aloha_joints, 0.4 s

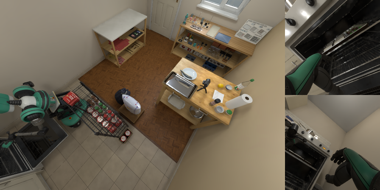R joints 30 68 -79 120 -108 -86 133, 422 -189 584, 95 18 -26, 25 5 97, 48, tips 15 16 124, 21 78 125, 4 78 125, -12 79 121, -28 80 109. L joints 52 22 -35 96 -20 -64 62, 728 170 562, 44 9 -90, -85 -29 -44, 96, tips 15 12 123, 21 -106 124, 4 -107 125, -12 -106 122, -28 -104 102. Torso joints 19. Base. Camera -669 1280 2077, -30 -31 -90, -76 65 2
[0.911, 0.386, -0.611, 1.684, -0.347, -1.111, 1.079, 1.00, 0.015, 0.012, 0.123, 0.021, -0.106, 0.124, 0.004, -0.107, 0.125, -0.012, -0.106, 0.122, -0.028, -0.104, 0.102, 0.526, 1.194, -1.385, 2.097, -1.879, -1.503, 2.316, 0.50, 0.015, 0.016, 0.124, 0.021, 0.078, 0.125, 0.004, 0.078, 0.125, -0.012, 0.079, 0.121, -0.028, 0.080, 0.109, 0.019, 0.000, 0.000, 0.000]

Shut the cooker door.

[0.710, 0.535, -0.505, 1.990, -0.252, -1.299, 1.112, 1.00, 0.015, 0.013, 0.122, 0.021, -0.106, 0.124, 0.004, -0.107, 0.125, -0.012, -0.107, 0.122, -0.029, -0.104, 0.102, 0.526, 1.191, -1.386, 2.093, -1.879, -1.503, 2.317, 0.50, 0.015, 0.016, 0.124, 0.021, 0.078, 0.125, 0.004, 0.078, 0.125, -0.012, 0.078, 0.121, -0.028, 0.080, 0.109, 0.020, 0.000, 0.000, 0.000]
